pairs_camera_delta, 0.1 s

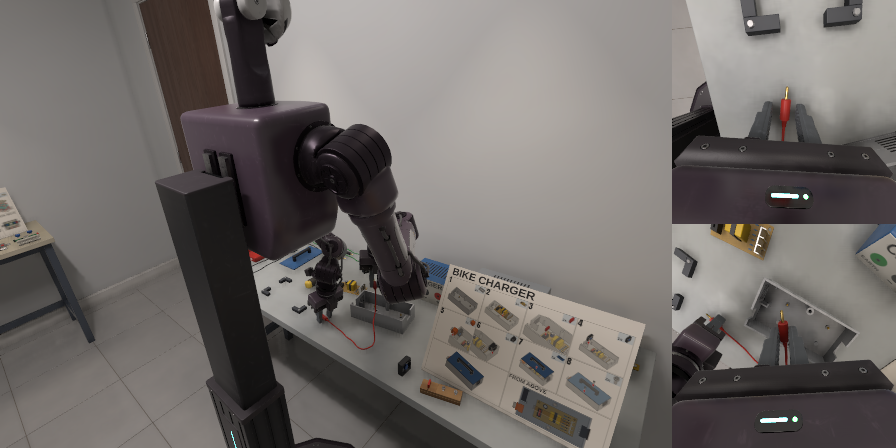R 127 192 1204, -1 83 55, 100 2 0, 12. L -40 313 1251, -7 80 59, 80 -31 51, 30. Base. Camera 1586, -9 -91 -41

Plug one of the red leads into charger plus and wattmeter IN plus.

R: position x=+0 y=+0 z=+0 grip=-12 | L: position x=+0 y=+1 z=+0 rotation rx=-0.1 ry=+0.1 rz=-0.1 grip=-30 | base forward=+0 left=+0 turn_left=+0.0
